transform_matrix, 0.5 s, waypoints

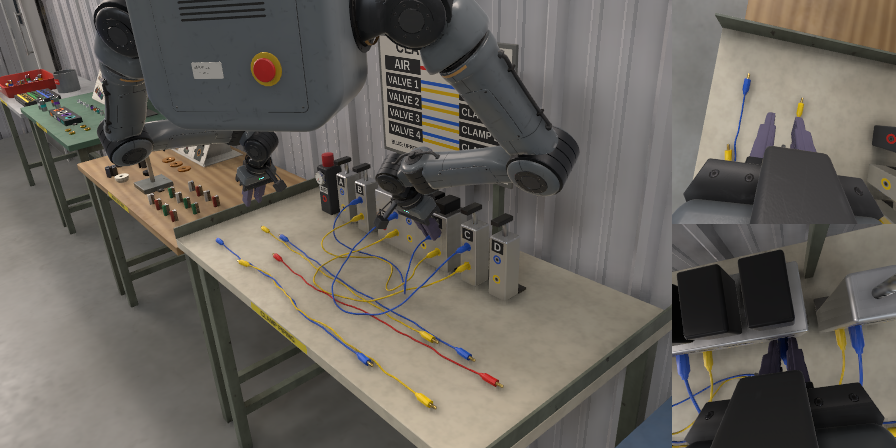R 399 -178 112, 41 -28 -87, -55 -83 0, 13. L 477 335 134, 28 41 -87, 83 -56 0, 25. Base. Camera -851 -445 774, 83 34 -44, 33 -94 -9
right matrix: 0.721 -0.554 0.415 0.399 -0.481 -0.832 -0.276 -0.178 0.499 0.000 -0.867 0.112; gripper: 0.013
left matrix: 0.484 0.829 0.281 0.477 0.718 -0.560 0.414 0.335 0.500 0.002 -0.866 0.134; gripper: 0.025
base: 0.000 0.000 0.000

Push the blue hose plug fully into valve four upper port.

right matrix: 0.720 -0.555 0.416 0.400 -0.480 -0.832 -0.278 -0.178 0.500 0.000 -0.866 0.113; gripper: 0.025
left matrix: 0.484 0.829 0.282 0.477 0.718 -0.560 0.413 0.335 0.500 0.002 -0.866 0.134
